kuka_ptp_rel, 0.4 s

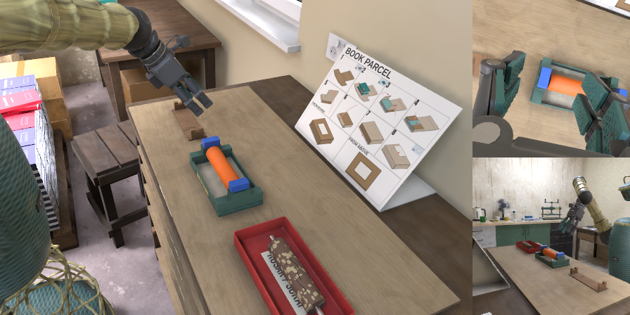R joints 158 24 55 120 -71 -54 -106, 622 24 223, 57 8 -82, 14 -99 0, 70. Torso joints 402. Camera 496 -810 675, 21 77 -60, 97 -26 1

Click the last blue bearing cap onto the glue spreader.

END
